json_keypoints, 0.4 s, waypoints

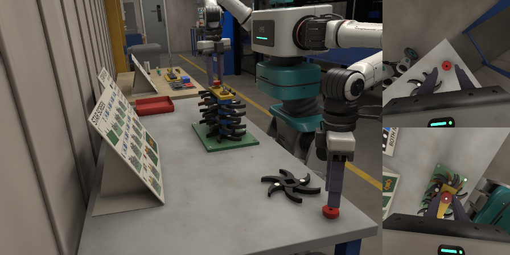R 340 -16 1012, 0 0 -100, -95 -30 0, 34. L 250 630 860, 0 0 -100, 50 87 0, 54. Base. Camera 657 1160 1272, -16 -92 -35, -98 20 -8
{"right": {"points": [340.4, -16.2, 1131.7, 366.4, -8.0, 1011.7, 314.5, -24.5, 1011.7]}, "left": {"points": [250.6, 630.5, 979.8, 268.7, 662.5, 859.7, 231.6, 598.1, 859.9]}, "base": [0.0, 0.0, 0.000]}

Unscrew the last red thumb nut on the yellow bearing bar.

{"right": {"points": [340.4, -16.3, 1131.7, 349.8, 4.1, 1011.7, 331.1, -36.6, 1011.7]}, "left": {"points": [250.4, 630.2, 979.7, 268.5, 662.2, 859.6, 231.4, 597.8, 859.9]}, "base": [-0.1, 0.0, 0.000]}
